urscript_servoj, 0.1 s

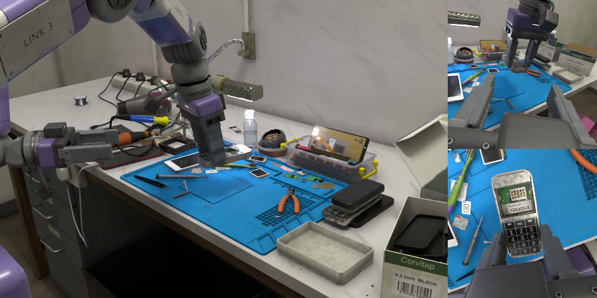R joints -23 70 -2 61 -29 52 52, 594 43 100, 17 -4 -98, -24 -97 0, 46. L joints 20 58 -20 127 -69 -95 -13, 440 163 132, 77 -64 0, -64 -77 0, 70. Torso joints 206. Camera 28 -642 463, 61 70 -37, 74 -67 -5
servoj([-0.3943, 1.2242, -0.0393, 1.0577, -0.5046, 0.9005, 0.9134]) # right
rq_move(129) # right
servoj([0.3438, 1.0150, -0.3535, 2.2237, -1.2114, -1.6514, -0.2326]) # left
rq_move(65) # left
set_torso([0.206])

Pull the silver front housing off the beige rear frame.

servoj([-0.4493, 1.1713, -0.0499, 1.1039, -0.4974, 0.9509, 1.1159]) # right
rq_move(156) # right
servoj([0.3318, 1.0152, -0.3415, 2.2178, -1.1918, -1.6394, -0.2274]) # left
